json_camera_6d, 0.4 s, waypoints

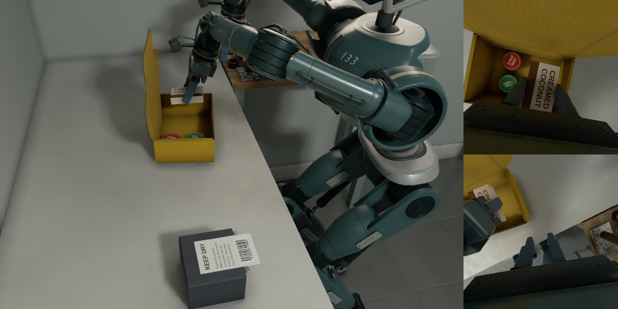R -24 -294 1220, -20 76 62, 4 -63 78, 28. L -126 -174 1168, -40 73 56, -6 -63 78, 55. Base. Camera 718, 3 -78 -62
{"right": {"position": [-0.024, -0.294, 1.220], "rotation": [-0.979, -0.181, -0.098, 0.039, -0.628, 0.777], "gripper": 0.028}, "left": {"position": [-0.126, -0.174, 1.168], "rotation": [-0.912, -0.280, -0.299, -0.062, -0.627, 0.776], "gripper": 0.055}, "base": [0.000, 0.000, 0.000]}

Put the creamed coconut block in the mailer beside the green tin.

{"right": {"position": [-0.024, -0.295, 1.220], "rotation": [-0.977, -0.182, -0.106, 0.032, -0.627, 0.779], "gripper": 0.028}, "left": {"position": [-0.128, -0.142, 1.193], "rotation": [-0.912, -0.282, -0.299, -0.061, -0.626, 0.778], "gripper": 0.052}, "base": [0.000, 0.000, 0.000]}
